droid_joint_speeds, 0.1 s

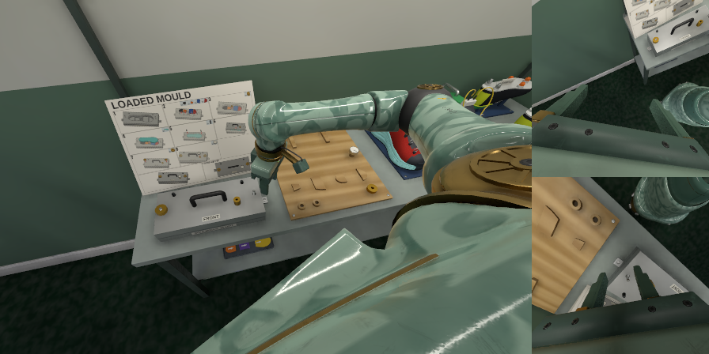R joints 62 59 -74 119 102 -105 64, 384 -263 115, 1 0 -100, -47 88 0, 46. L joints 37 105 -8 137 -98 78 -36, 365 324 399, 53 -20 -83, -77 -53 -36, 110. Torso joints 392. Base. Head -37 52. Camera 108 -45 591, 49 -37 -79, -60 -80 0

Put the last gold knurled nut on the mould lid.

[-0.34, 0.88, 0.18, 0.28, -0.12, 0.51, -1.22, 0.58, 0.01, 0.00, -0.01, 0.00, 0.00, 0.00, 0.00, 0.00, 0.000, 0.000, 0.000, 0.00, 0.00, 0.00]
